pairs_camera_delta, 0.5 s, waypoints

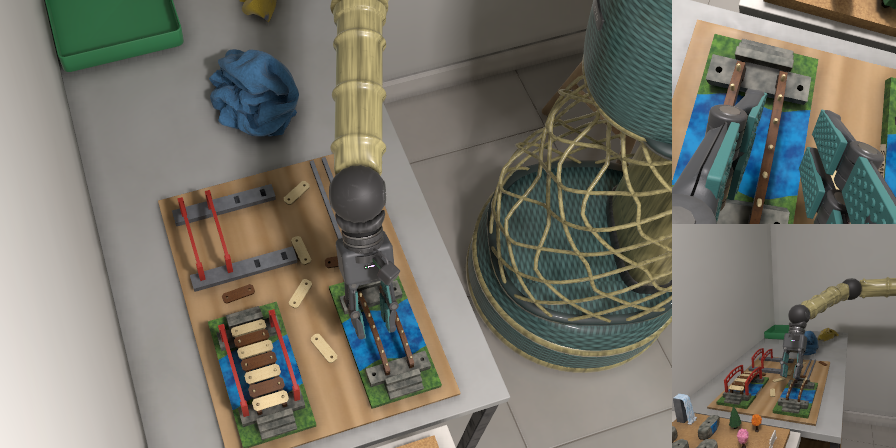R 59 153 1502, 12 86 50, -97 21 -13, 38. Camera 2299, 2 -48 -88

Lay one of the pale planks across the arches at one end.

position x=-44 y=+12 z=+1 rotation rx=+2.0 ry=+15.8 rz=+28.6 grip=+32
